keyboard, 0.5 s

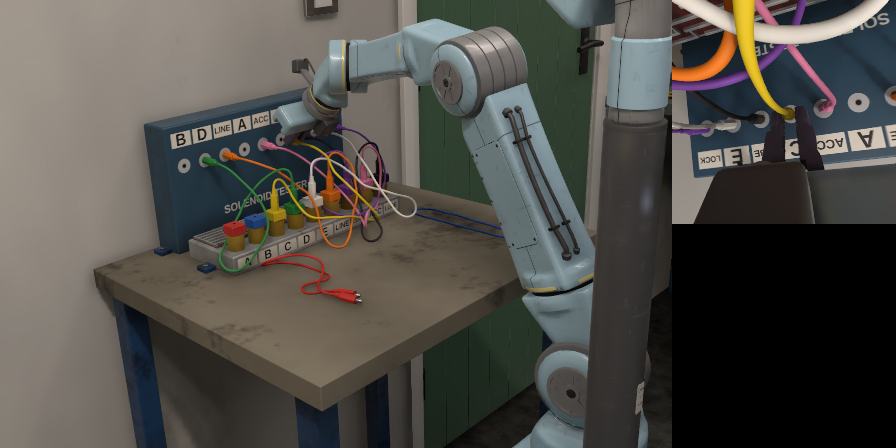R -88 344 1398, -50 70 50, -71 -1 -70, 11. Camera 504, -2 34 94, 100 5 0

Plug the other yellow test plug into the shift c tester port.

> a10 f1 w10 x11
